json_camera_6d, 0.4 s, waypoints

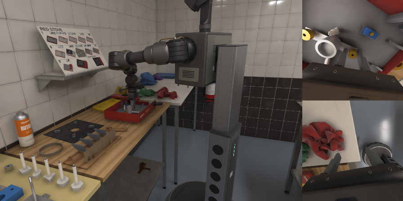R 285 -135 1685, -6 90 44, 93 20 -29, 76. L -136 48 1429, 3 95 30, 13 -30 95, 32. Camera 513, -2 -95 -30
{"right": {"position": [0.285, -0.135, 1.685], "rotation": [0.351, -0.395, 0.849, 0.934, 0.204, -0.292], "gripper": 0.076}, "left": {"position": [-0.136, 0.048, 1.429], "rotation": [-0.991, -0.015, 0.132, 0.130, -0.298, 0.946], "gripper": 0.032}}

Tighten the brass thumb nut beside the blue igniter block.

{"right": {"position": [0.284, -0.135, 1.685], "rotation": [0.352, -0.395, 0.849, 0.934, 0.204, -0.292], "gripper": 0.076}, "left": {"position": [-0.136, 0.047, 1.429], "rotation": [-0.655, 0.238, -0.717, -0.756, -0.179, 0.630], "gripper": 0.032}}
